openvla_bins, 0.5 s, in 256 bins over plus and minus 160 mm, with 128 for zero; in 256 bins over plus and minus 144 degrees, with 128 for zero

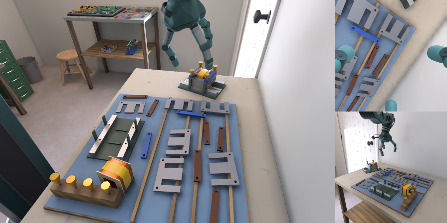R 79 -151 529, 36 68 64, 92 -16 -36, 107, tips 0 -62 152, 53 31 153, -53 31 153. Base. Camera 455, -3 -77 -64

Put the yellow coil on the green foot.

115 215 78 122 124 125 185 128 128 128 128 128 128 128 128 128 128 128 128
